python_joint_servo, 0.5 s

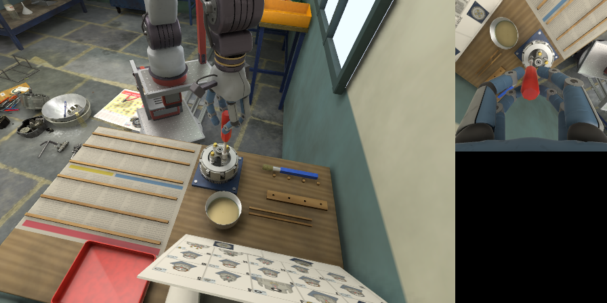R joints -1 25 88 0 67 165, 866 12 257, 0 1 -100, -96 -27 -1, 19, tips 19 -17 147, 18 17 147, -18 17 147, -18 -18 147. Torso joints 391. Camera 1223 -175 626, -56 31 -77, 43 90 5
arm.servo_j([-0.017, 0.435, 1.539, 0.008, 1.164, 2.883])
arm.gripper.move(0.019)
arm.move_thumb(0.019, -0.017, 0.147)
arm.move_index(0.018, 0.017, 0.147)
arm.move_middle(-0.018, 0.017, 0.147)
arm.move_ring(-0.018, -0.018, 0.147)
torso.move(0.391)

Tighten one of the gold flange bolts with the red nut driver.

arm.servo_j([-0.017, 0.432, 1.541, 0.006, 1.163, 1.858])
arm.move_thumb(0.019, -0.018, 0.147)
